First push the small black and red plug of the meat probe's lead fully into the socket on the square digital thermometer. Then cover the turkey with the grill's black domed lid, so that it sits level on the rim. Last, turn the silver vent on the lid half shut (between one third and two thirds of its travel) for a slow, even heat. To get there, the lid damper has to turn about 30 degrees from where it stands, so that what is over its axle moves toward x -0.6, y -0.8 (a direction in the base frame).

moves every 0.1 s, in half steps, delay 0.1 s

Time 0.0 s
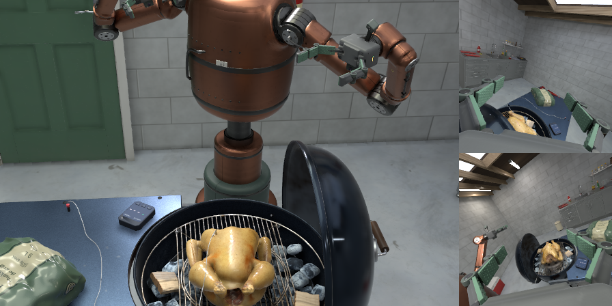C534 R448644662534507406408522469138e382701768 L564644553422507438438496578138e641708641

hold
R500504500e497492514 L500504500
R500514500e495482536 L500514500e500514500
R500528500e492468564 L500528500e500528500
R498546501e494446595 L500544500e499544503
R498562501e504408630 L500560500e497558503
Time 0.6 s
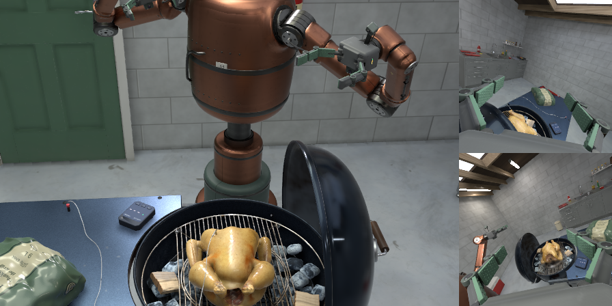C534 R448647662533507406408522469138e381698772 L564647553422507438438496578138e640710641

R498568501e520372645 L500568500e498564505
R497568499e529378620 L500568500e497564503
R498564496e524430570 L500562500e498560501
R495566493501500497500e512492530 L500562500e498560501
R494564491e502534506 L497560499e497558499
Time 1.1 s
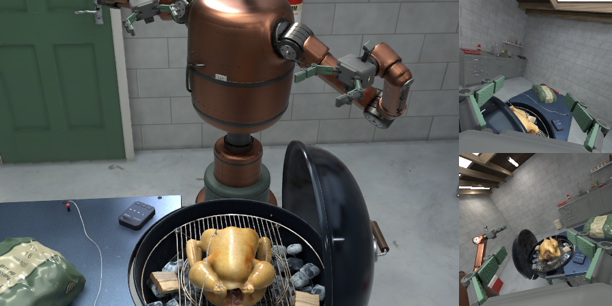C534 R447660661534507406408522469138e384679796 L564660553422507438438496578138e640722642

R493566492e497552499 L497560499e497560499
R493566494502500499500e495560493 L498558501e497558499
R493568494502500499500e495562493 L501558502e497558499
R493568492503500497500e494562491 L500558500e497558499
R492564490e493560492 L500554500e497556499
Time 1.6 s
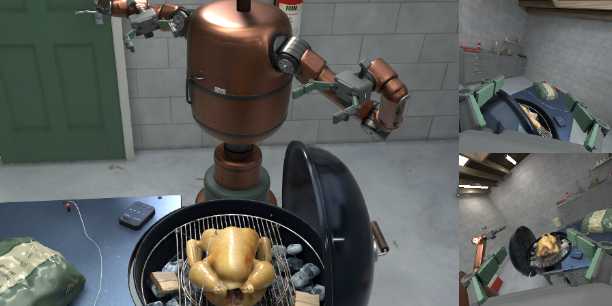C534 R446674660534508406408524469138e383687796 L564672553422507438438496578138e640734642

R493554492e492552490 L501544502e498550496
R496536495e494540491 L501530502e500536496
Re497522493
L501506502
hold
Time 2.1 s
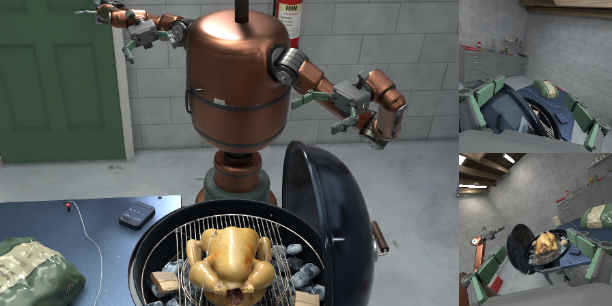C534 R445682659534508406408525469138e382697795 L564679553422507438438496578138e639743641

hold
hold
R487512490503498503460
R474522478507496506460
R454538461511492511460
R436550444514490514460
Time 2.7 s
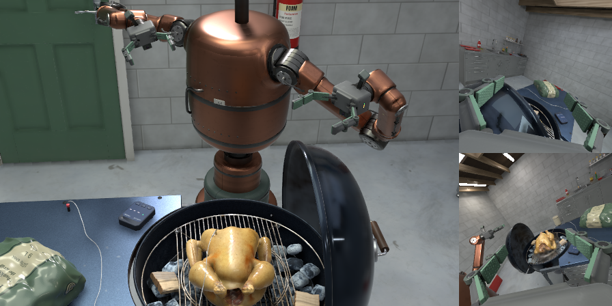C534 R444684657534510407408524469131e381700793 L564679553422507438438496578138e639744642

R423562432518488517460
R418570426520486518460
R414574423521486520460
R412576422521486520460
R409574420521486520460
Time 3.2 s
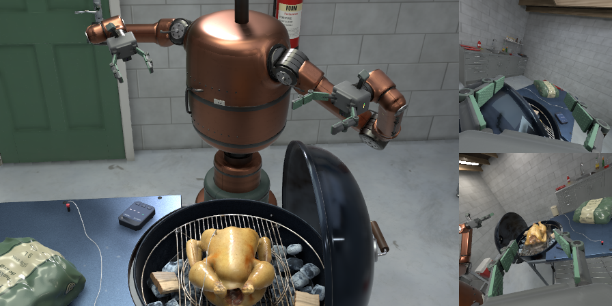C534 R429695644540524412409518464087e376715777 L564679553422507438438496578138e639743642

R409574420522486521460
R409574420522486521461
R409574420522488521500
R410574422522488521500
R408574423522488521500
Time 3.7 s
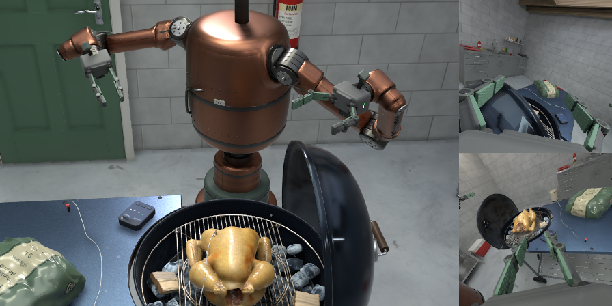C534 R411710628544542421411511456042e373720758 L564679553422507438438496578138e639743642

R407574421522488521500
R407574421522488521500
R409574420522488521500
R409574420522488521500
R409574420520488522500
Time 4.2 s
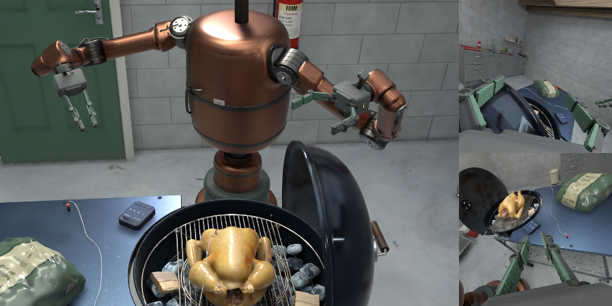C534 R393725612544559433414506449030e372718736 L564679553422507438438496578138e639744642

R409576420520488522500
R417582419519490520500
R428588419518490518500
R447594424515492515500
R468596431511494515500
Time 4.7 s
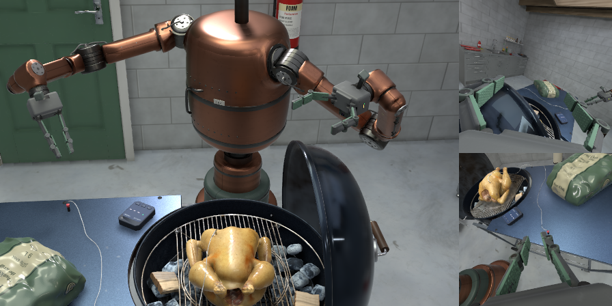C534 R376741596542573446419503441030e378713711 L564679553422507438438496578138e639744642

R488598440507498512500
R502594447504500509500
R508578460
R510556472
R508532484
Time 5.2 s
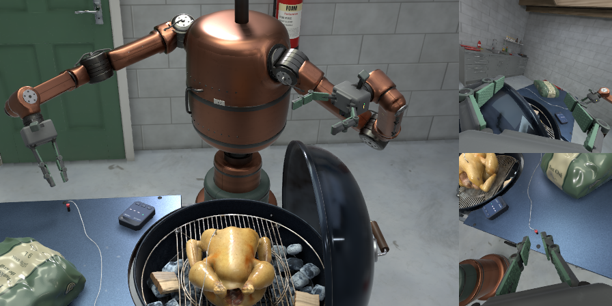C534 R374760584539579452421501438030e388713692 L564679553422507438438496578138e639744642

R505518491
hold
R499504498
hold
hold
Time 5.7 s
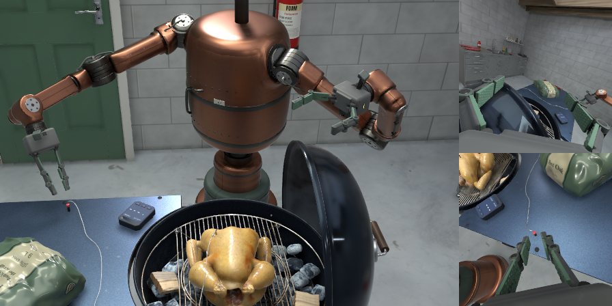C534 R375764581538579452421500439030e390715690 L564679553422507438438496578138e639744642

R500500500
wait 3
R507508495
R513518490
R520528485
R520532481
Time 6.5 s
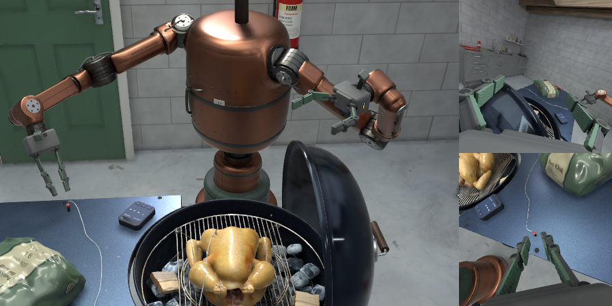C534 R375765581538579452421500439030e390715690 L564679553422507438438496578138e639744642

R520532479
R518532480
R517530482
R513526484
R507518491
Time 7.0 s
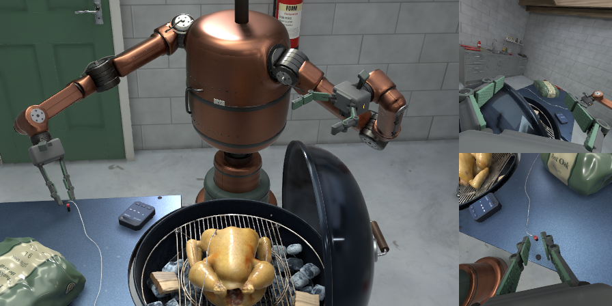C534 R379772577538579452421500438030e394717686 L564679553422507438438496578138e639744642

hold
hold
hold
R500500500500500500470
hold
hold
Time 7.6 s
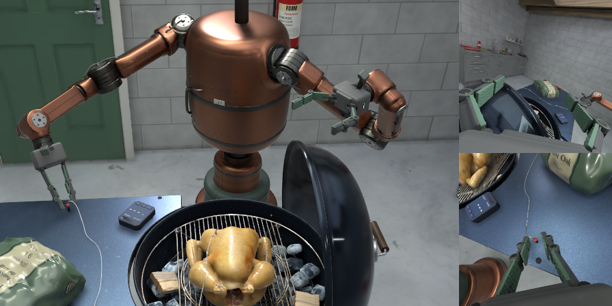C534 R380774576538579452421500439030e395718685 L564679553422507438438496578138e639744642

hold
hold
hold
hold
hold
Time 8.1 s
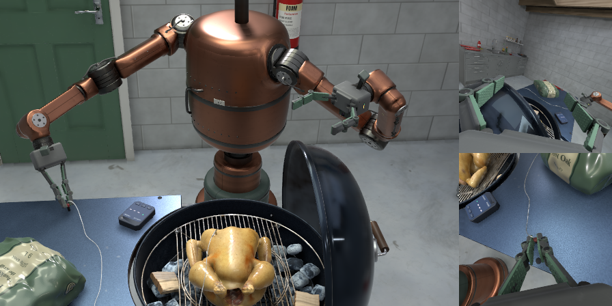C534 R380774575538579452421500439010e396718684 L564679553422507438438496578138e639744642

hold
hold
R504482500
R509462501
R522436500500504500500
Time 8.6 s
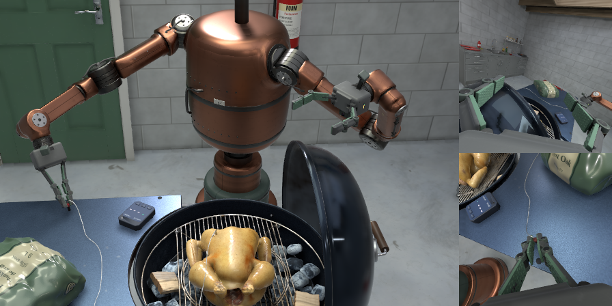C534 R381773575538579452421500439009e395718684 L564679553422507438438496578138e639744642

R534424499500510500500
R555434497500522500500
R572454496499534498500
R585478498499542498500
R592492497498546496500
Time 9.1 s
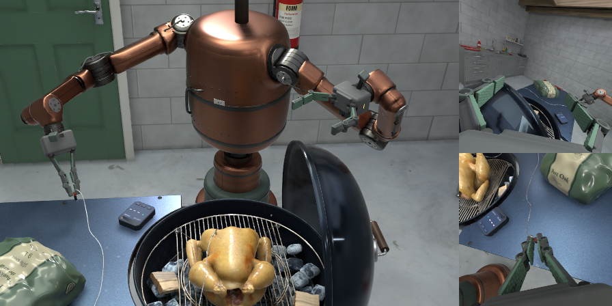C534 R389761575530579447414499450009e388716693 L564679553421507438438496578138e639744642

R594498496499546498500e482502531
R594500496501548497500
R594502496501548497500
R591500495499548498500
R591502495499548498500
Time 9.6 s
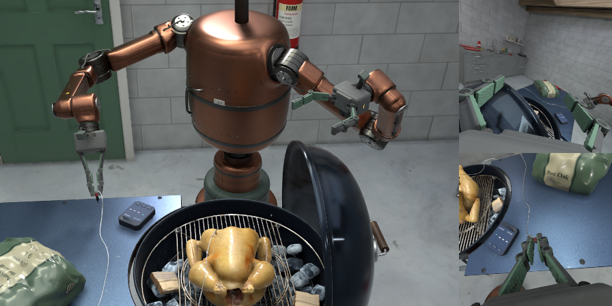C534 R408761574512579440402500480009e384716699 L564679553421507438438496578138e639744642

R591502495500548500500
R587504497502548499500
R580502495500544500500
R561502497500536500500
R542498498500524500500
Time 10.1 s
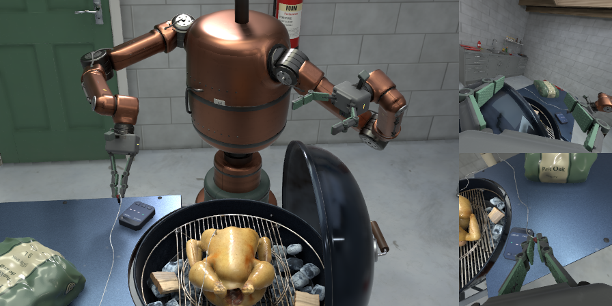C534 R425762573493579439401500512009e388711691 L564679553422507438438496578138e639744642

R523500499500514500500
R513498501499508498500
R507500501
hold
hold
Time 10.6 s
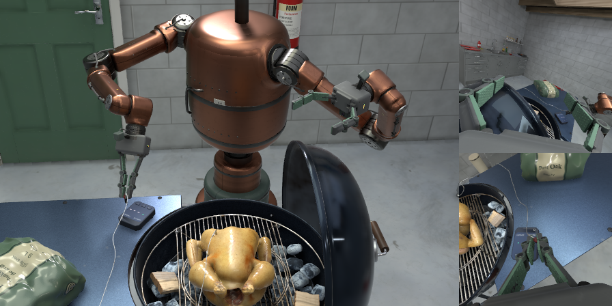C534 R430762573488579440402500521009e391710687 L564679553422507438438496578138e639744642

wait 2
R498502484
R495504465
R490506448
R488508440
R490514450
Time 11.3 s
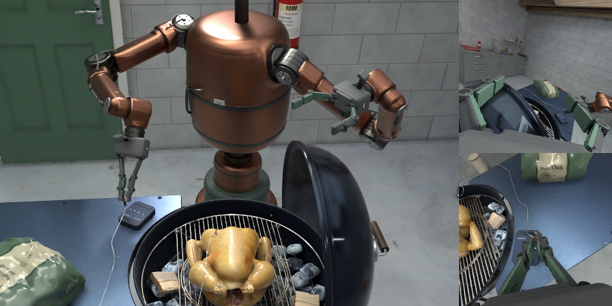C534 R429762569488579440402500521009e394710684 L564679553422507438438496578138e639744642

R493518466
R495524483
R497528493
R499530498
R500532500
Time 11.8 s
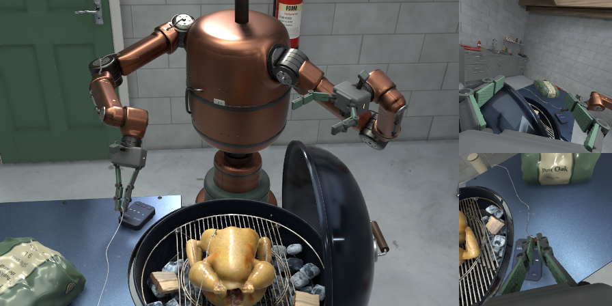C534 R428766562488579440402500521009e398712680 L564679553422507438438496578138e639744642

R499532503
R499540503
hold
hold
R497524503
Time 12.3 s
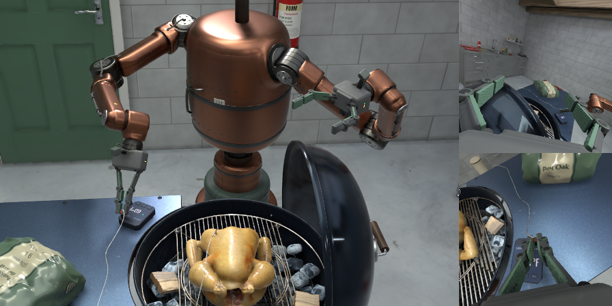C534 R428768561488577438402501520009e398714681 L564679554422507438438496578138e639744642

R497514503
R497506503
R496498502
R498494501
R498490501
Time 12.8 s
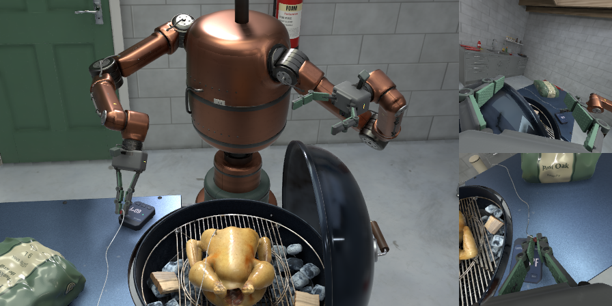C534 R428769562488578439402501520009e398714680 L564679553422507438438496578138e639744642

hold
R501490502
hold
R499496503
hold
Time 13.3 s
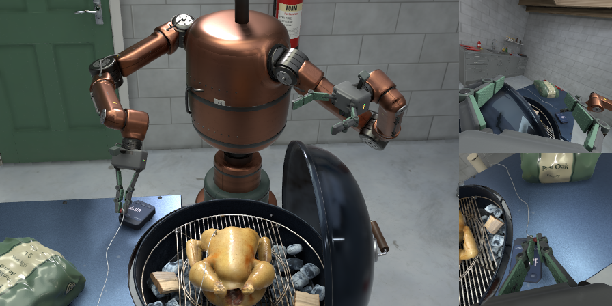C534 R428767562488579440402500521009e398713680 L564679553422507438438496578138e639744642

hold
hold
R500508500 L515506509504502505460
R500514500 L531512518506502510460
R501516502 L559524532513504521460
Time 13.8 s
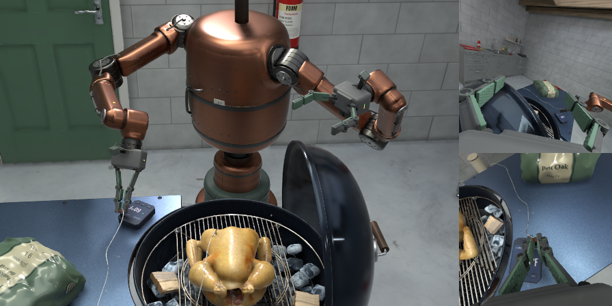C534 R428768562488579440402500521009e398713680 L565680554421507439439495579135e639744642

R501508502500500500521 L580534543518506527460
L597542551523510534460
L606546554523510536460
L610548559524512538460
R501496502 L613548560527510539460
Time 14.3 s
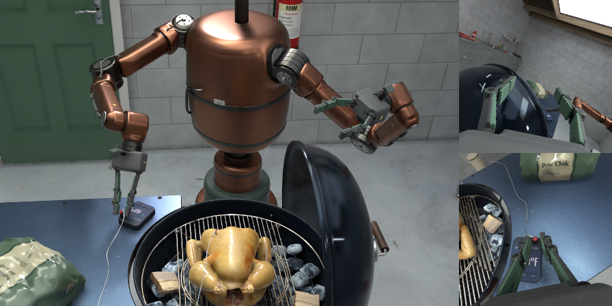C534 R428770562488579440402500521028e398714680 L582687562418498443446473579092e636755653

R502482510 L613550560527512539460
R504466520 L612550558527510539464
R507442534 L609552555525512540500
R510424546502498499500 L605552550527510539500
R515410552503494501500 L597556542527512539500
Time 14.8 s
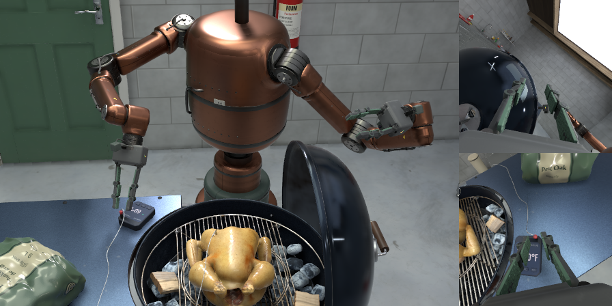C534 R429764565488579440402500521030e396712682 L604697574416484447462446575047e631764667

R517404553504488500500 L592558534527510539500e483520533
R521398556507476501500 L586562525527510539500
R525394557509466501500 L581566519527510539500
R529390555511458500500 L574568511527510539500
R531392554511454500500 L567572505527510539500
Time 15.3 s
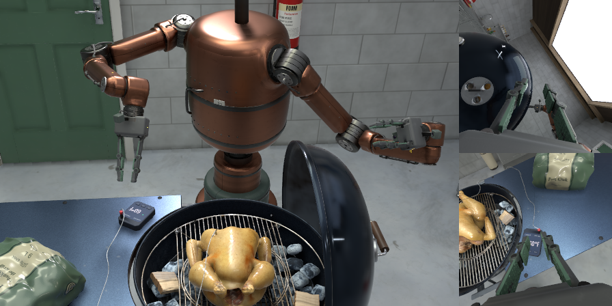C534 R432744576495581441400499508030e390702687 L622709580419471449485426566043e627768674

R530392553511452500500 L559574495526510537500
R529396551513450499500 L553578487524510538500
R529400549513452499500 L548580480525510540500
R526408543511456500500 L543584474527510539500
R523428534508466499500 L537586468527510539500
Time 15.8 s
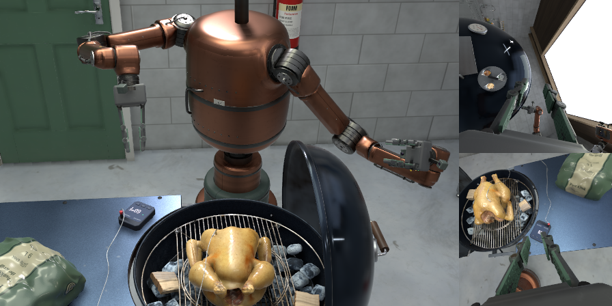C534 R438724586512585449403499476030e387693691 L633725579425458449512416552043e624771675

R516448524504476500500 L532586463526510537500
R509470516504484500500 L529588460527510539500
R504482509 L528590456527510539500
L528590456527510539500
L522590454526510537500
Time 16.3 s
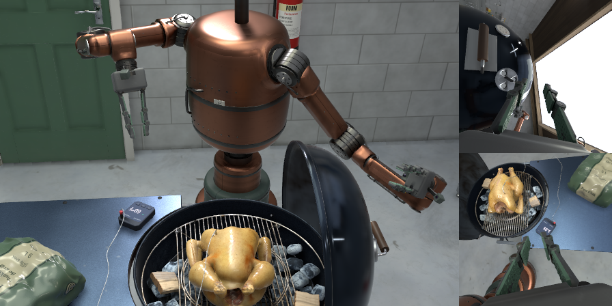C534 R440715590519587454408500462030e387688691 L640742571434448446539415535043e621773669

L513590447528510536500e476510447
L499590440528510536500e469512441
R500500500 L484584433524508533500e464514443
L468576431520506528500e463514446
L454564430518506523500e459514452
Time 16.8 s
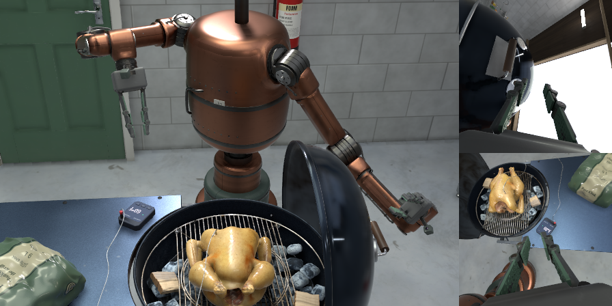C534 R441715590519587454408500462030e387688691 L641760560444442441561423518043e617775658

L443556430515504520500e458514455
L437546431513504516500e456514460
L435540436510504513500
L447530448508502510500
L459522463
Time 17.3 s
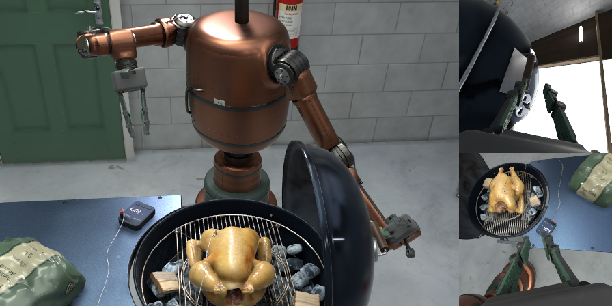C534 R441715590519587454408500462030e387688691 L630771546450440438572431509043e609777648

L476514478503500503500
L486508486
hold
hold
hold
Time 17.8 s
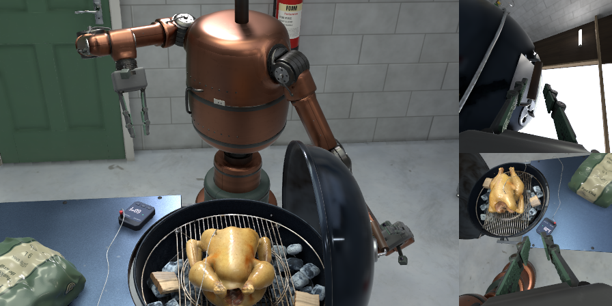C534 R441715590519587454408500462030e387688691 L626773542451440437573432508043e605778645

hold
hold
L498500501
hold
hold
L498498501
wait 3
L493490494
L488482486503502501500
L482474477
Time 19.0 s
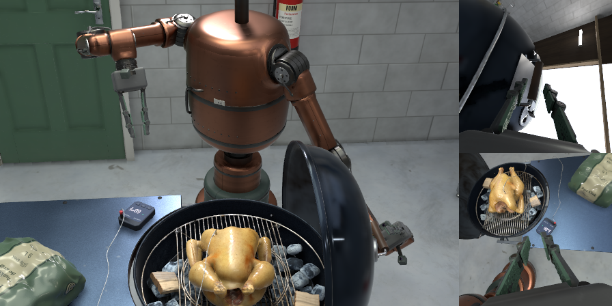C534 R441715590519587454408500462030e387688691 L626773542451440436573432508043e605779645

L478470472
L476470469
L475470469
L478472472
L480476478
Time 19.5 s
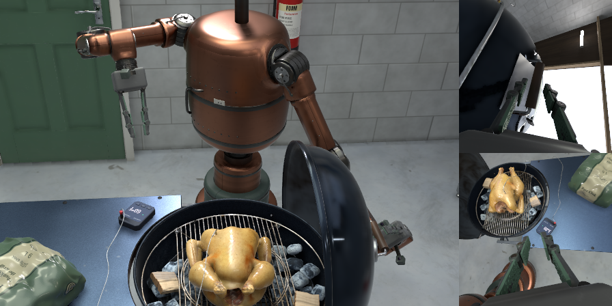C534 R441715590519587454408500462030e387688691 L622768536451441436573432506043e604779644

L485484485
L490492491500500500460
L495498498500500500460
L497500499500500500460
L498502501
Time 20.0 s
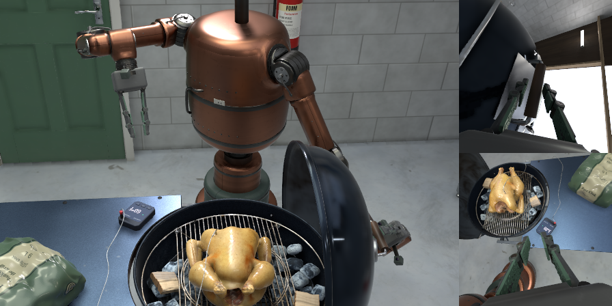C534 R441715590519587454408500462030e387688691 L619765533451441436573432506035e602780644

hold
L498502501
hold
hold
L505488502
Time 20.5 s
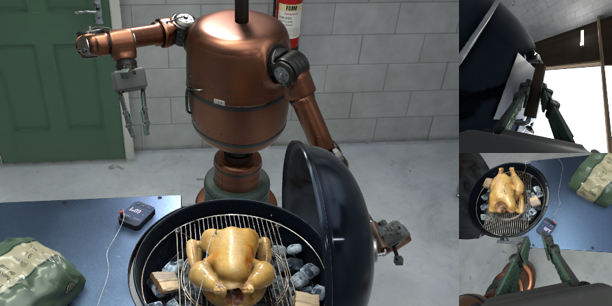C534 R441715590519587454408500462030e387688691 L619765533451441436573432507023e602780644

L512474502499500498500
L520456502
L528438504498500496500
L531416502498500496500
L536398503498498494500
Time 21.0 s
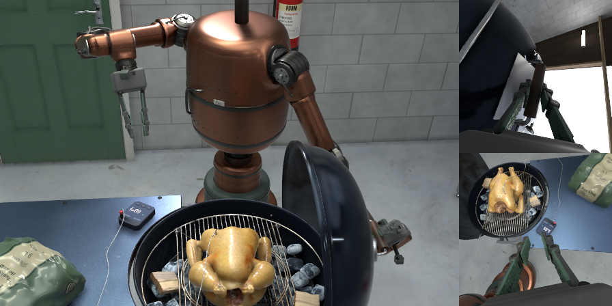C534 R440715590519587454408500462030e387688691 L618764533450442436572431506024e603780645

L532386504498498490500e534486514
L526378505497496486500e537484517
L514372507494496481500e540480514
R506494509 L493372509493498477500e543480515
L470376506493496473500
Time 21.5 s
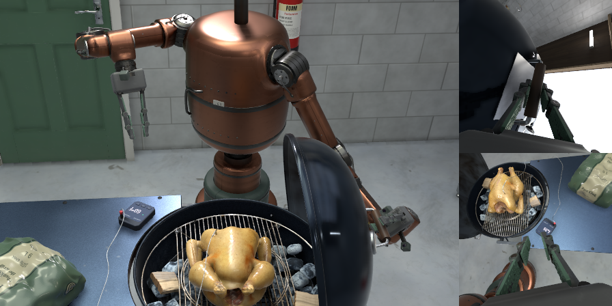C534 R441715589519587455408500461030e387688690 L618750531444449434566425502024e608778649

L454372499493500468500
L439388495495502467500
L434396492497502467500
L433394495495502467500
L432396498495500465500
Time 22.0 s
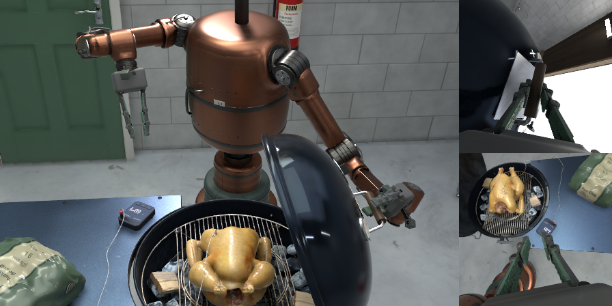C534 R441715589519587454408500462030e387688691 L608734530435463433548412502024e616774653

L430402498496500465500
L427410495496500465500
L422412495496500463500
L417422497496500463500
L410440498496500465500e542442476
